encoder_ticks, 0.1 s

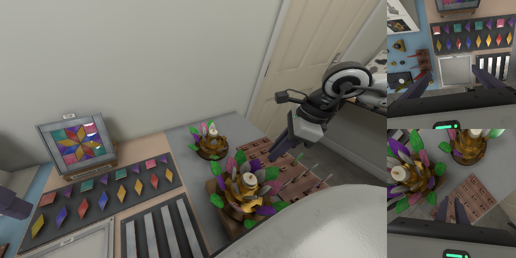R joints 76 110 -66 135 -78 87 -10, 272 -403 125, 11 8 -99, 59 -81 0, 20. L joints 120 64 -93 120 -66 103 -121, 350 270 219, 0 0 -100, 0 -100 0, 128. Torso joints 309. Base. Camera 145 -37 478, 67 -33 -66, -44 -90 0
2915,3295,1297,3582,1163,3036,1938,20,3409,2772,989,3418,1293,3222,675,128,309,0,0,2048

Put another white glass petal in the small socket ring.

2958,3370,1229,3579,1194,3030,1594,20,3407,2772,988,3421,1290,3220,675,128,310,0,0,2048
